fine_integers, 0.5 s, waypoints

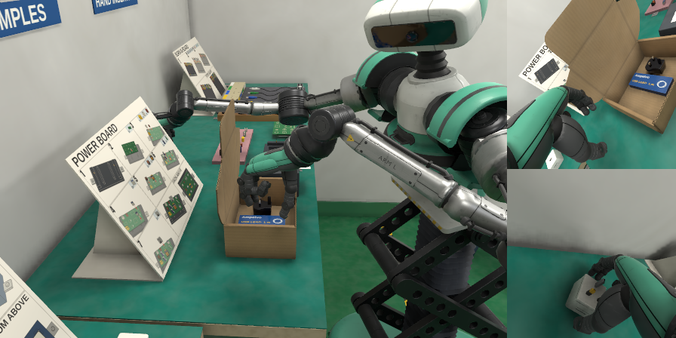R 709 -478 27, 7 -11 -99, 59 -80 13, 73, tips 15 3 125, 24 91 125, 6 91 125, -10 40 66, -22 39 59. L 476 189 165, 12 -3 -99, -72 69 -11, 55, tips 15 -12 125, 24 -82 125, 6 -82 126, -10 -41 66, -21 -39 59. Base. Camera 598 902 571, -12 -90 -42, -99 15 -3
70851,-47756,2687,28638,9380,483,7279,1528,298,12458,2375,9053,12533,615,9100,12531,-971,3979,6643,-2164,3891,5935,47607,18867,16540,-12052,27972,-1151,5498,1489,-1167,12475,2412,-8153,12532,624,-8178,12558,-958,-4058,6575,-2136,-3851,5907,0,0,0

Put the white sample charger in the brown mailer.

70839,-47754,2751,28630,9383,496,5942,1539,925,12457,2371,8204,12532,611,8262,12533,-979,4001,6626,-2149,3891,5923,47595,18873,16544,-12051,27973,-1155,5483,1477,-1186,12474,2409,-8078,12534,621,-8239,12557,-961,-4050,6524,-2117,-3851,5908,4,6,0
